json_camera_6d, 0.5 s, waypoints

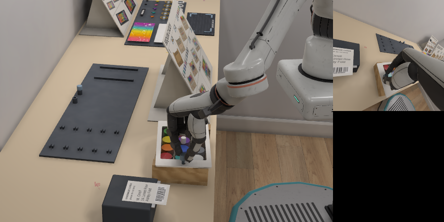R 45 103 1395, -6 86 51, -72 -39 57, 2, tips 22 51 176, 23 83 178, 10 64 89, -14 61 80, -31 59 73. Base. Camera 859, 2 -87 -49
{"arm": {"position": [0.045, 0.103, 1.395], "rotation": [-0.691, 0.327, -0.645, -0.720, -0.391, 0.574], "gripper": 0.002, "thumb": [0.022, 0.051, 0.176], "index": [0.023, 0.083, 0.178], "middle": [0.010, 0.064, 0.089], "ring": [-0.014, 0.061, 0.080], "little": [-0.031, 0.059, 0.073]}, "base": [0.000, 0.000, 0.000]}

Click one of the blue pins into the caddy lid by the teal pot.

{"arm": {"position": [0.038, 0.103, 1.394], "rotation": [-0.691, 0.326, -0.645, -0.720, -0.391, 0.574], "gripper": 0.000, "thumb": [0.025, 0.067, 0.171], "index": [0.025, 0.068, 0.173], "middle": [0.010, 0.064, 0.090], "ring": [-0.015, 0.061, 0.080], "little": [-0.030, 0.059, 0.073]}, "base": [0.000, 0.000, 0.000]}
